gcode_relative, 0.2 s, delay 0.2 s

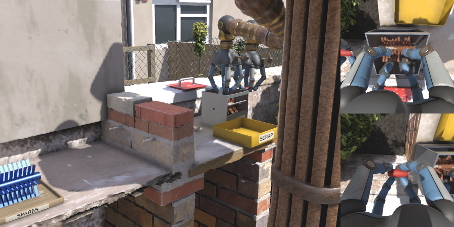R 638 -348 154, 0 1 -100, 52 85 0, 39, tips 0 -30 178, 28 -2 178, -3 28 178, -28 4 178. L 609 -181 175, 0 0 -100, -86 52 0, 48, tips 0 34 179, 33 0 179, 0 -34 179, -34 0 179. Base. Camera -693 857 488, 84 -48 -25, -50 -87 -1

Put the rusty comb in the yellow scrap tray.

T2 G91 G1 X-0.2 Y0.5 Z-14.2 A0.0 B0.0 C0.0 S48.4
